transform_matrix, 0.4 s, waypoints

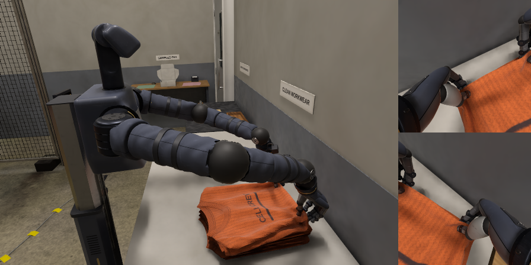R 645 -266 912, -20 16 -97, 98 7 -20, 1, tips 18 34 125, 22 51 126, 4 50 124, -12 47 120, -28 49 110. L 641 -84 912, -20 -17 -96, -98 3 20, 0, tips 17 -41 123, 20 -57 126, 4 -56 126, -13 -49 122, -28 -50 109. Base. Camera 190 -897 1499, 15 92 -36, 98 -18 -5
right matrix: -0.035 0.978 -0.204 0.645 0.984 0.069 0.164 -0.266 0.175 -0.195 -0.965 0.912; gripper: 0.001; thumb: 0.018 0.034 0.125; index: 0.022 0.051 0.126; middle: 0.004 0.050 0.124; ring: -0.012 0.047 0.120; little: -0.028 0.049 0.110
left matrix: 0.006 -0.979 -0.204 0.641 -0.985 0.029 -0.167 -0.084 0.170 0.202 -0.964 0.912; gripper: 0.000; thumb: 0.017 -0.041 0.123; index: 0.020 -0.057 0.126; middle: 0.004 -0.056 0.126; ring: -0.013 -0.049 0.122; little: -0.028 -0.050 0.109
base: 0.000 0.000 0.000

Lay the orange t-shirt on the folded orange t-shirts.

right matrix: -0.036 0.978 -0.203 0.652 0.984 0.070 0.162 -0.265 0.173 -0.194 -0.966 0.908; gripper: 0.000; thumb: 0.019 0.066 0.111; index: 0.019 0.031 0.117; middle: 0.004 0.045 0.121; ring: -0.011 0.046 0.120; little: -0.027 0.050 0.110
left matrix: 0.007 -0.980 -0.201 0.647 -0.986 0.027 -0.167 -0.084 0.169 0.199 -0.965 0.907; thumb: 0.019 -0.066 0.111; index: 0.020 -0.039 0.118; middle: 0.005 -0.047 0.121; little: -0.027 -0.050 0.109
base: 0.000 0.000 -0.001
